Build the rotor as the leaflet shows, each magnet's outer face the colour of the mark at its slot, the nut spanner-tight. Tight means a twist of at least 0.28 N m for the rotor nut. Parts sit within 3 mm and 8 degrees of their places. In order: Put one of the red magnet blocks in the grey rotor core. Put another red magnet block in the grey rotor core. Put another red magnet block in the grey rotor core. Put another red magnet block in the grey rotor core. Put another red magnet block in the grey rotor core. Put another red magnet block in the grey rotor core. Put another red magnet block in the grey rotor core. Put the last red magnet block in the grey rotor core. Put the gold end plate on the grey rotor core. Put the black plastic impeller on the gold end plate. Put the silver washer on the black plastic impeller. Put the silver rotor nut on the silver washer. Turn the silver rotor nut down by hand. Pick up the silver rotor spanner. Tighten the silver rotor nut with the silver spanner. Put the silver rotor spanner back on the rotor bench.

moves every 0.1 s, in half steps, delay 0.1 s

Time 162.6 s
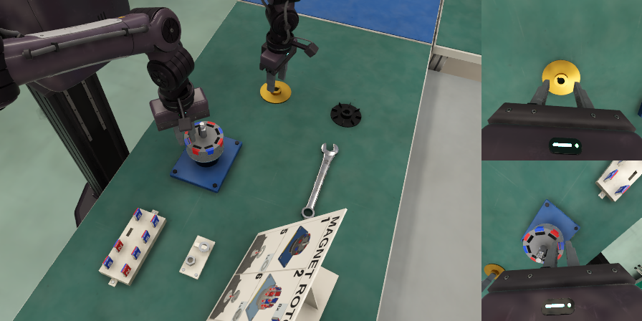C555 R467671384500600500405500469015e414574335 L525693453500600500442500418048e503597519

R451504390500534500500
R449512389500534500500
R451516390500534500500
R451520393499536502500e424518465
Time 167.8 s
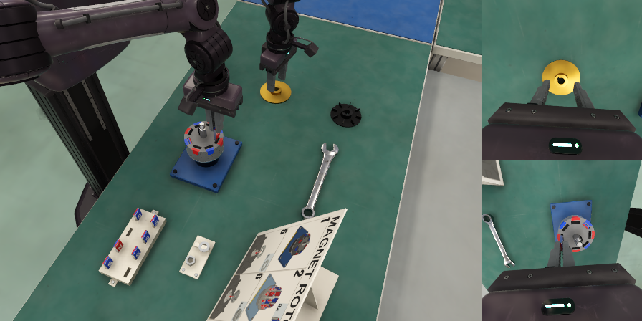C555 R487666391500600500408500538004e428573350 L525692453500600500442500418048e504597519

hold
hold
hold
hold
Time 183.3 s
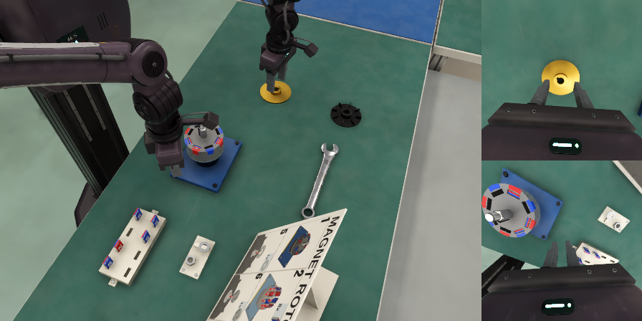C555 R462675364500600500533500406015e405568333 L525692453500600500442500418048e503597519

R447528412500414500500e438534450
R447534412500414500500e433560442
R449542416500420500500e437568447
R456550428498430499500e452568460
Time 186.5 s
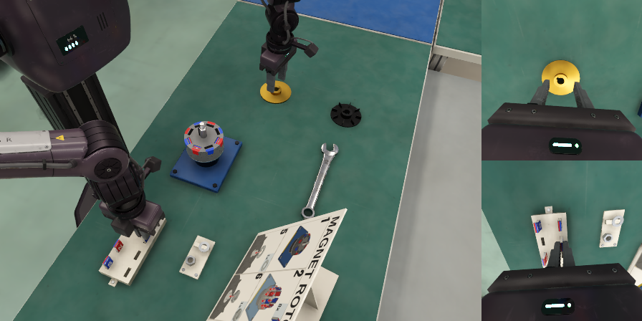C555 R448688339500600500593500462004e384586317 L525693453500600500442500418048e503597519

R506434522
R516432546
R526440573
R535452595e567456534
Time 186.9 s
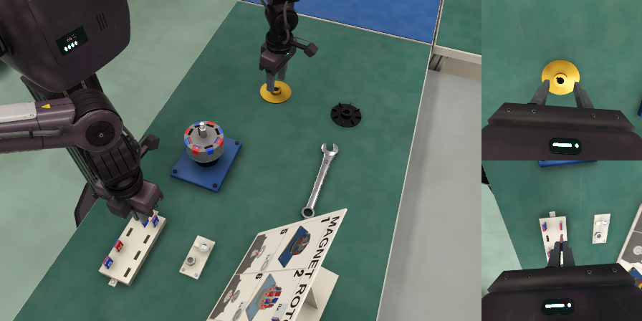C555 R451674346500600500592500462004e388580320 L525692453500600500442500418048e503597519

R539464607e578450546
R539470610e579466548
R537478609e581482549
R537484609
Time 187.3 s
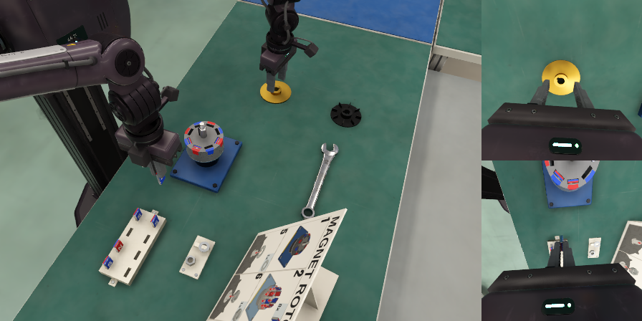C555 R460666370500600500592500462004e405571331 L525693453500600500442500418048e503597519

R539488607
R536492600
R527498579
R516504553
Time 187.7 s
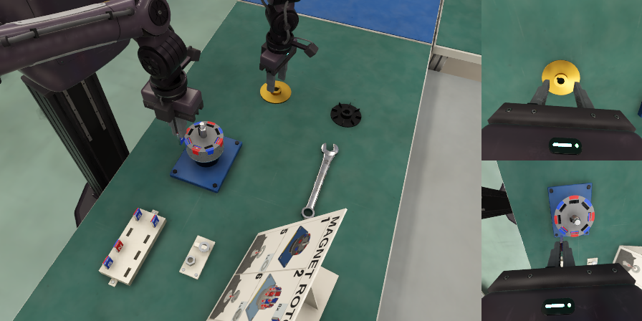C555 R469664392499600500592501462004e421571343 L525693453500600500442500418048e503597519

R506508526
R500510507
R498506499
hold
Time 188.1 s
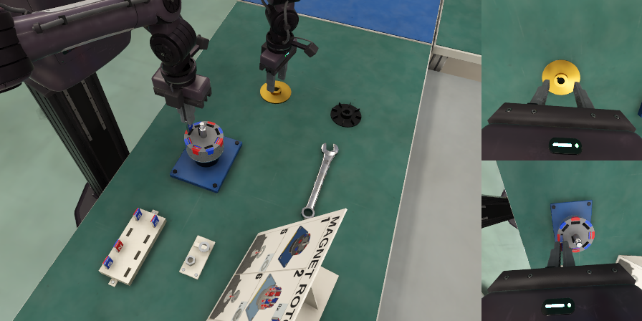C555 R470666397500600500592500462004e423572345 L525692453500600500442500418048e504597519

hold
hold
hold
hold
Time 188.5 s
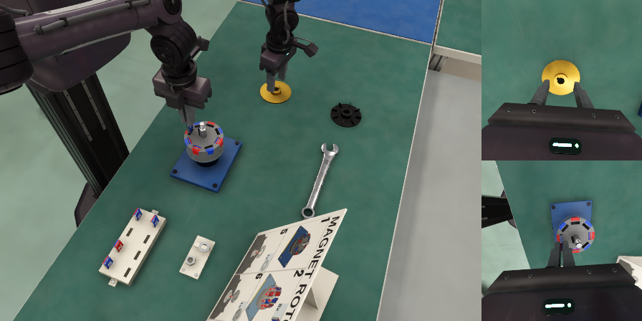C555 R471666397500600500592500462004e423572345 L525692453500600500442500418048e503597519

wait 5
R497504500
R496510499
R496512499
R497510500
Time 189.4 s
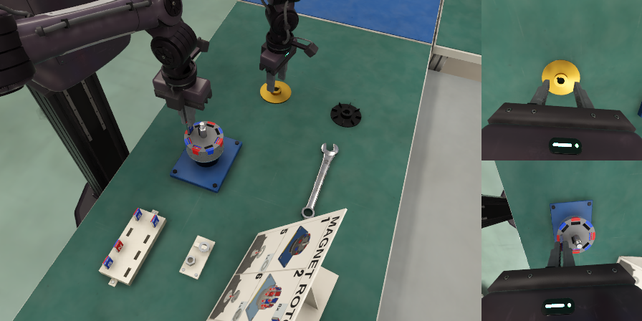C555 R470668397500600500592500462004e424573345 L525692453500600500442500418048e503597519

hold
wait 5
R496498499
hold
hold
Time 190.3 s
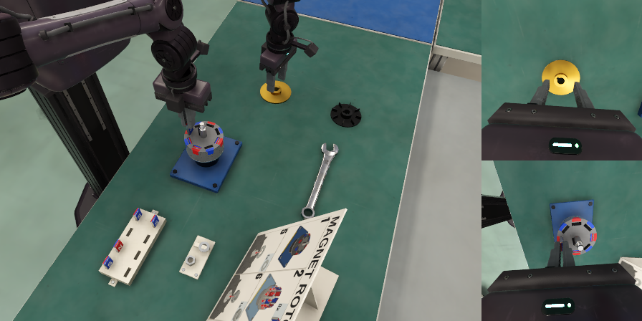C555 R470669397500600500592500462004e424574345 L525692453500600500442500418048e503597519

R498508499
R498518499
R497524500
R497524500
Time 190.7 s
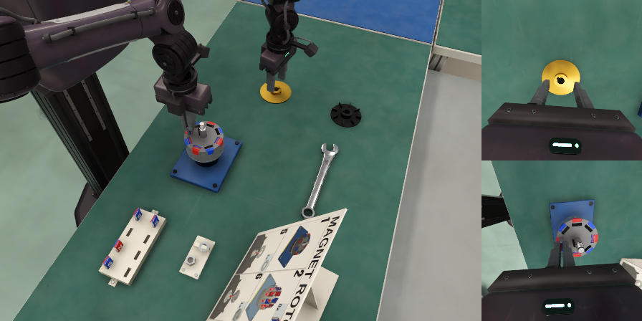C555 R470673397500600500592500462004e425576345 L525692453500600500442500418048e503597519

R497518500
R496512499
hold
hold
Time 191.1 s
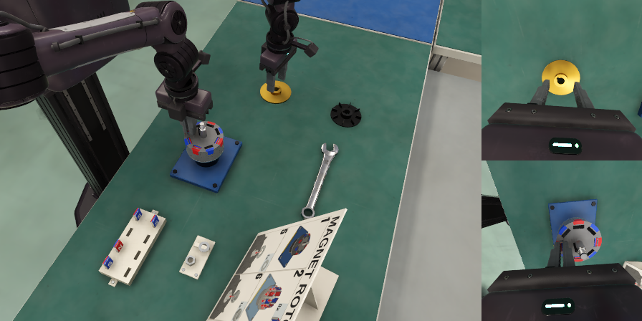C555 R470676397500600500592500462004e426577345 L525692453500600500442500418048e503597519

hold
R497498500500500500511
hold
hold
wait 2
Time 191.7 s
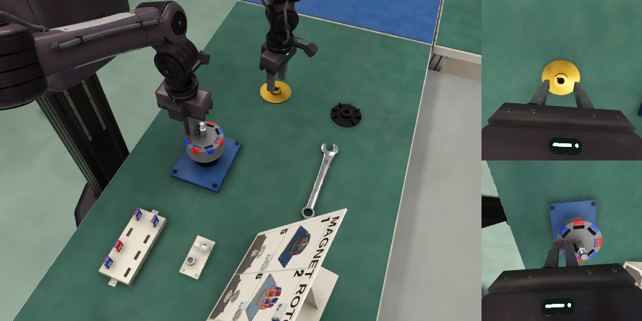C555 R470676397500600500592500462015e426577345 L525692453500600500442500418048e503597519

hold
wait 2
R496484495
R492472484
R478472452
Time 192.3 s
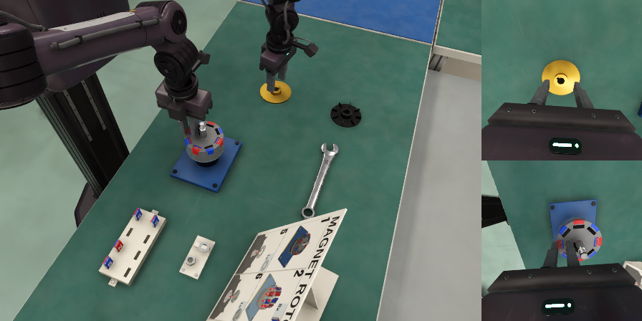C555 R470673397500600500593500462015e424576344 L525693453500600500442500418048e503597519

R465482415
R457502392e426492442
R453520384e425504443
R453532387
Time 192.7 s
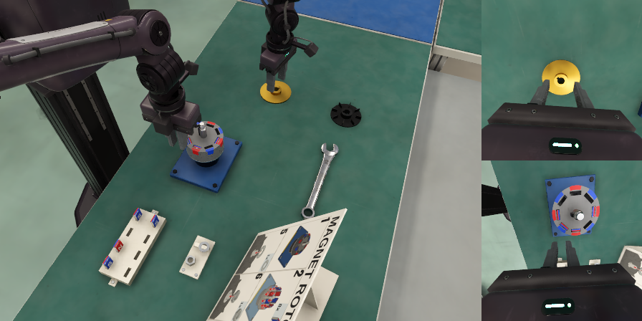C555 R463672377500600500593500462015e408574331 L525692453500600500442500418048e504597519

R457542392
R460554399
R464560410
R473556441
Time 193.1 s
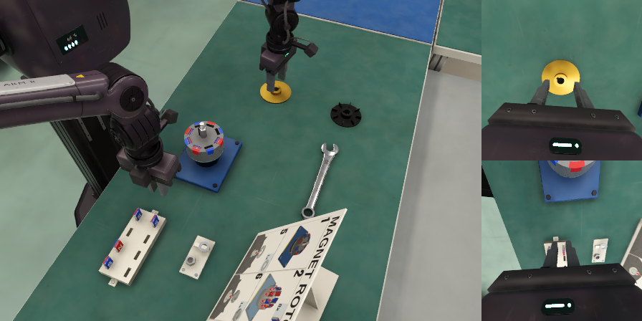C555 R454682354500600501593501462015e394581321 L525692453500600500442500418048e503597519

R486548472
R494532491
R498516499
R499506502
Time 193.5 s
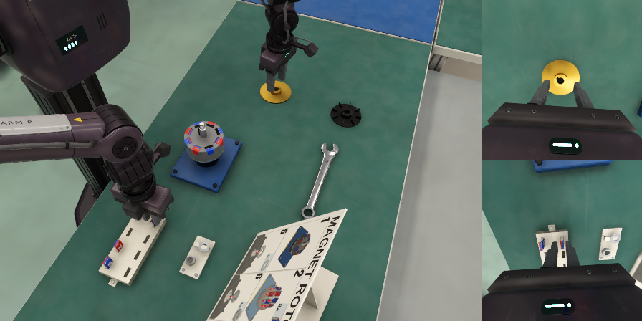C555 R452692348500600500593501462015e394585320 L525692453500600500442500418048e503597519

hold
hold
hold
R497498500498500499485
hold
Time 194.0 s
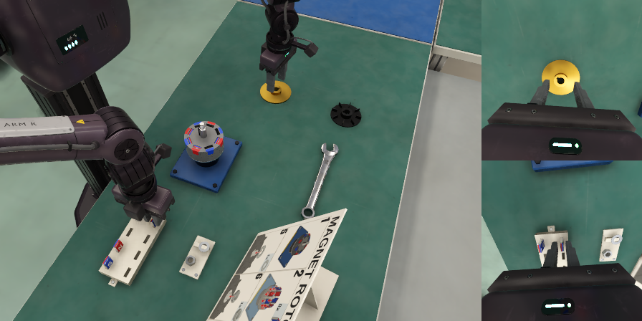C555 R452692348500600500592500462015e394585320 L525692453500600500442500418048e503597519

R498498499500500500500
hold
R497500500
R497500500
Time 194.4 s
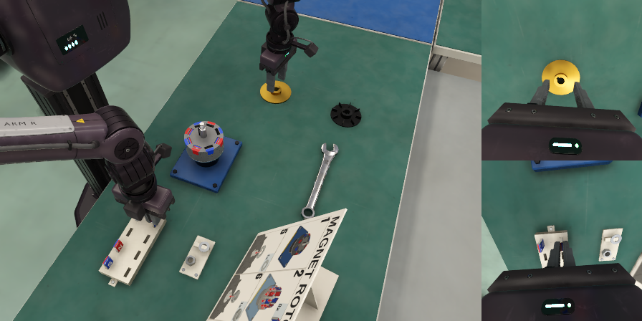C555 R452692348500600500593500462004e394585320 L525692453500600500442500418048e503597519

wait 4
R497502500
hold
hold
R497488500
R497472500e495482504
R497452500e490472507
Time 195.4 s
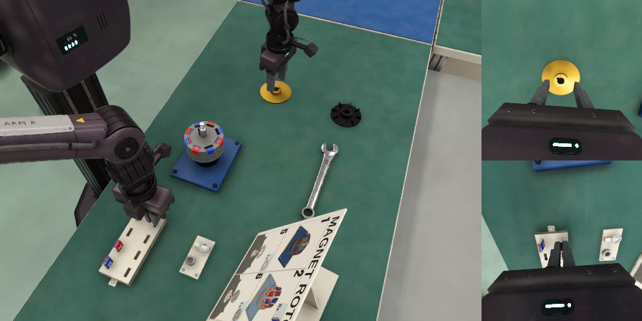C555 R452690348500600500592500462004e393583320 L525693453500600500442500418048e503597519

R499440504500502500500
R511432518500510500500
R526430536500522500500
R544438559500534500500
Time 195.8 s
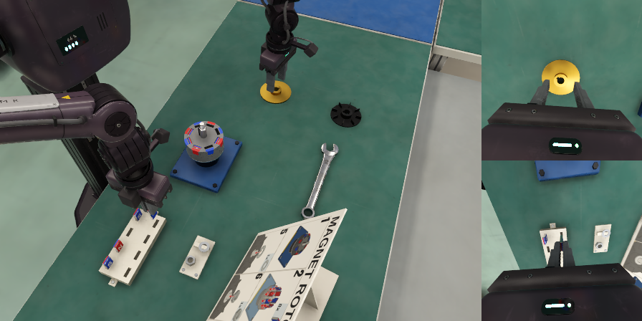C555 R454677351500600500590500457004e393577323 L525692453500600500442500418048e503597519

R560450578500544500500
R567462588500552500500
R567470591500554500500e585480559
R566478590500552500500e581476569
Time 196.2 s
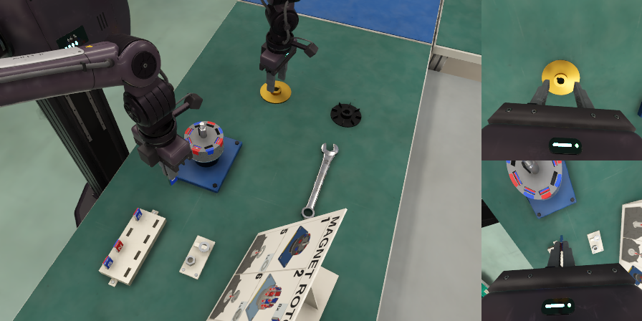C555 R467667368499600500570500428004e410573333 L525693453500600500442500418048e503597519

R562486582501550498500e572492564
R547494564501540498500
R531500542501526498500
R514506522501514498500
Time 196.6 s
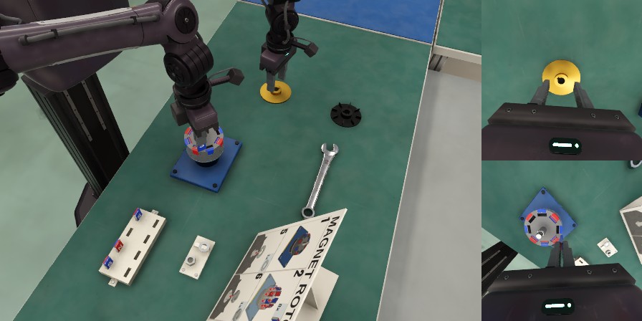C555 R480665385499600500543500410004e423573344 L525693454500600500442500418048e503597519

R503508507
hold
R498500499
R497500500
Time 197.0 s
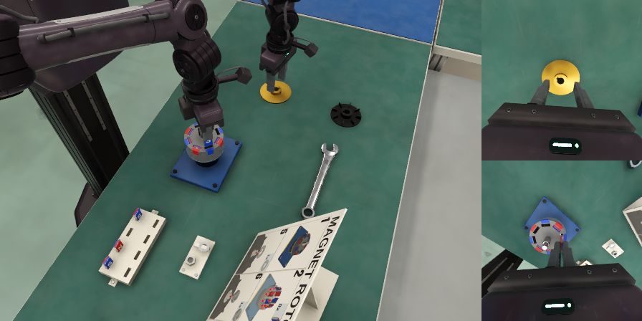C555 R482666386500600500539500408004e424574345 L525692453500600500442500418048e503597519

hold
hold
hold
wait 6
R497504500
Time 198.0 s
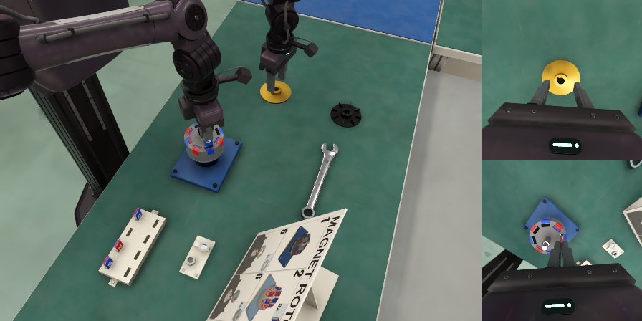C555 R482666386500600500539500408004e424574345 L525692453500600500442500418048e503597519

R498510499500502500500
R497510498
R496508499
R496506499
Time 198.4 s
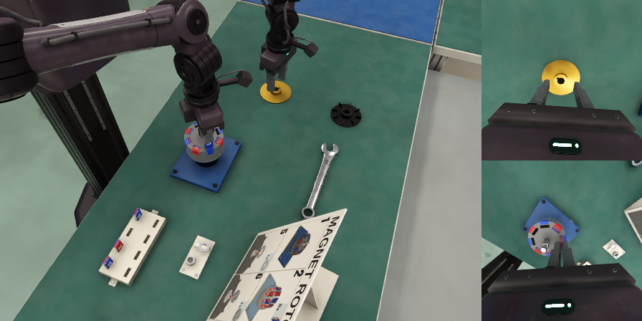C555 R482668386499600500538500408004e424575344 L525692453500600500442500418048e503597519

R497502500
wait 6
R496498499
hold
hold
R497508500
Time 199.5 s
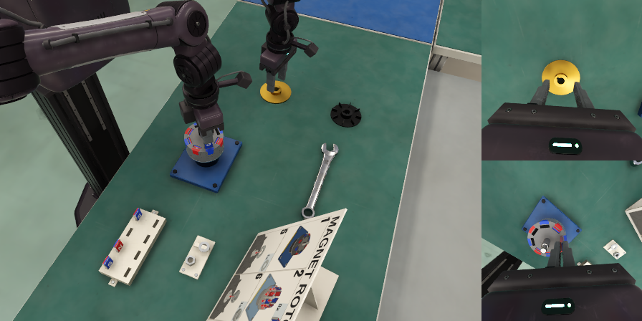C555 R482669386500600500538500408004e424575344 L525692453500600500442500418048e503597519

R497518500
R497524500
R497524498
R496520499
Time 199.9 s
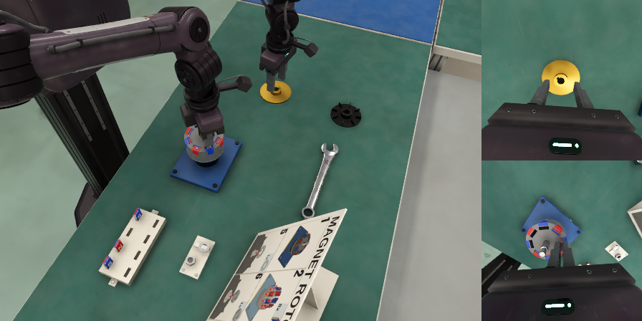C555 R482673386499600500538500408004e426578344 L525693453500600500442500418048e503597519

R497512500
R497504500
hold
hold
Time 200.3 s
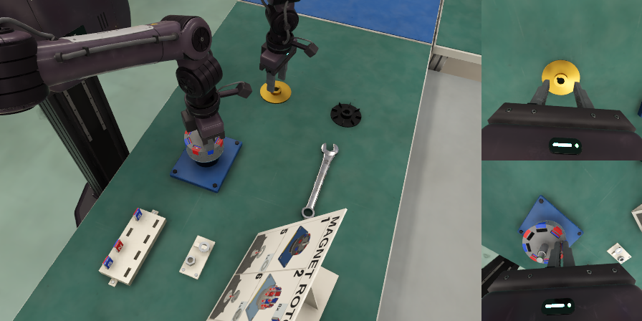C555 R482676386499600500538500408004e426579344 L525692453500600500442500418048e503597519

R497498500500500500511
hold
hold
hold
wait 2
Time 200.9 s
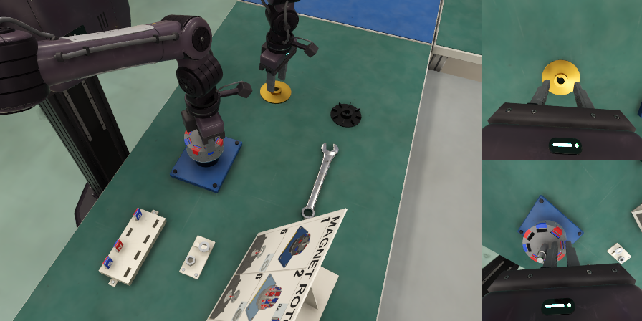C555 R482675386499600500538500408015e426579344 L525692453500600500442500418048e503597519

hold
hold
R492486494498498499500
R485474484498494499500
R463474459501484498500
